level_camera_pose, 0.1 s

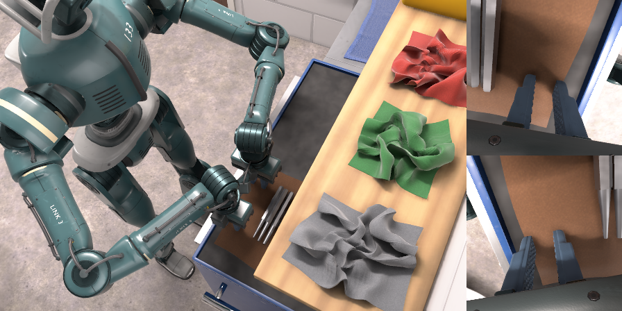R -122 1015 404, 0 100 -1, 87 -1 -49, 21. L -53 1016 513, 1 100 1, -86 0 51, 21. Base. Camera 1417, -10 86 50, 99 12 0
R470754351500600499587499451021 L487754378501600501414500551021 B500500500

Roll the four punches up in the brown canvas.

R470755351500600499587500451017 L487755378501600501414500551018
